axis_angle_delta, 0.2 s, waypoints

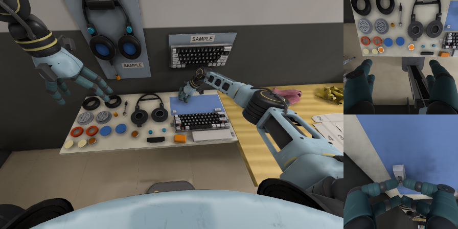R 638 -102 12, 16 46 -87, -98 20 -8, 6, tips 18 -11 110, 19 11 110, -19 7 109, -19 -7 110. L 396 240 302, 0 0 -100, 0 -100 0, 112, tips 19 66 131, 19 -66 131, -19 -66 131, -19 66 131. Camera 126 -5 557, 57 -5 -82, -8 -100 0

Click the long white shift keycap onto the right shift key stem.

right position: 0.0 0.0 0.0; gripper: 0.0; thumb: 0.0 0.4 -0.2; index: 0.0 -0.5 -0.3; middle: 0.0 -0.2 -0.3; ring: 0.0 0.3 -0.3
left position: 0.0 0.0 0.0; rotation: 0.91 -0.04 -0.40 0.1
